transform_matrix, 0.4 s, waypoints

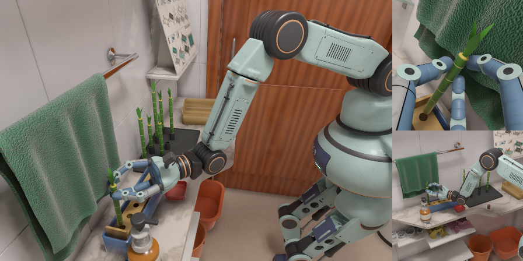R 646 376 185, 79 61 0, 61 -79 0, 20, tips 0 -15 147, 17 11 147, -16 11 148. Base. Camera 420 768 594, 10 -85 -51, -99 -12 1
matrix: -0.002 0.607 0.794 0.646 0.002 -0.794 0.607 0.376 1.000 0.003 0.000 0.185; gripper: 0.020; thumb: 0.000 -0.015 0.147; index: 0.017 0.011 0.147; middle: -0.016 0.011 0.148
base: 0.000 0.000 0.000

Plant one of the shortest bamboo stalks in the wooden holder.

matrix: 0.016 0.607 0.795 0.647 -0.008 -0.795 0.607 0.373 1.000 -0.016 -0.008 0.162; gripper: 0.006; thumb: 0.000 -0.010 0.145; index: 0.016 0.008 0.147; middle: -0.015 0.007 0.147
